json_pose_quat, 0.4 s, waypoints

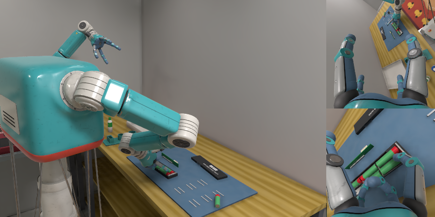R 401 -182 40, 73 -12 -68, -67 6 -74, 67, tips 0 -98 106, 43 0 123, 0 -17 79, -42 0 122. L 459 298 507, 14 -81 -57, -97 0 -25, 126, tips 0 73 123, 73 0 123, 0 -73 123, -73 0 123. Camera -359 -981 619, 67 69 -27, 72 -69 1
{"right": {"position": [0.401, -0.182, 0.040], "rotation": [0.253, -0.608, 0.684, -0.314], "gripper": 0.067, "thumb": [0.000, -0.098, 0.106], "index": [0.043, 0.000, 0.123], "middle": [0.000, -0.017, 0.079], "ring": [-0.042, 0.000, 0.122]}, "left": {"position": [0.459, 0.298, 0.507], "rotation": [0.238, 0.585, -0.667, 0.395], "gripper": 0.126, "thumb": [0.000, 0.073, 0.123], "index": [0.073, 0.000, 0.123], "middle": [0.000, -0.073, 0.123], "ring": [-0.073, 0.000, 0.123]}}

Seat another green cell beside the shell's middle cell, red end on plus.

{"right": {"position": [0.400, -0.184, 0.047], "rotation": [0.245, -0.610, 0.685, -0.314], "thumb": [0.000, -0.098, 0.105], "index": [0.044, 0.000, 0.123], "ring": [-0.046, 0.000, 0.125]}, "left": {"position": [0.459, 0.297, 0.507], "rotation": [0.239, 0.586, -0.667, 0.395]}}
